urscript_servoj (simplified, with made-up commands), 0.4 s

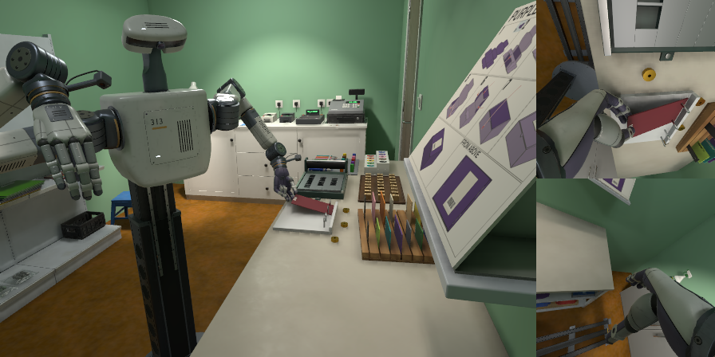R joints 74 73 -37 124 -101 98 -136, 457 -326 383, 0 0 -100, 100 0 0, 96, tips 15 -12 123, 21 106 124, 4 106 125, -13 107 122, -28 104 102. L joints 76 144 -136 113 154 -32 69, 126 495 62, 93 -31 -20, 22 3 98, 12, tips 16 -34 124, 24 -61 125, 6 -61 125, -10 -41 61, -22 -40 56. Torso joints 775. Base. Camera 1125 -457 559, -74 60 -29, 64 76 -5
right: servoj([1.2831, 1.2698, -0.6525, 2.1656, -1.7677, 1.7103, -2.3784])
right: rq_move(0)
right: set_thumb([0.015, -0.012, 0.123])
right: set_index([0.021, 0.106, 0.124])
right: set_middle([0.004, 0.106, 0.125])
right: set_ring([-0.013, 0.107, 0.122])
right: set_little([-0.028, 0.104, 0.102])
left: servoj([1.3330, 2.5108, -2.3681, 1.9796, 2.6910, -0.5622, 1.2067])
left: rq_move(222)
left: set_thumb([0.016, -0.034, 0.124])
left: set_index([0.024, -0.061, 0.125])
left: set_middle([0.006, -0.061, 0.125])
left: set_ring([-0.010, -0.041, 0.061])
left: set_little([-0.022, -0.040, 0.056])
set_torso([0.775])
set_base([0.000, 0.000, 0.0000])

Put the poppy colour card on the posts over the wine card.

right: servoj([1.2804, 1.2695, -0.6542, 2.1666, -1.7705, 1.7077, -2.3775])
left: servoj([1.2651, 2.5597, -2.3971, 1.9773, 2.7990, -0.6082, 1.0475])
left: rq_move(219)
left: set_thumb([0.015, -0.033, 0.124])
left: set_ring([-0.010, -0.040, 0.066])
left: set_little([-0.022, -0.040, 0.059])
set_torso([0.777])
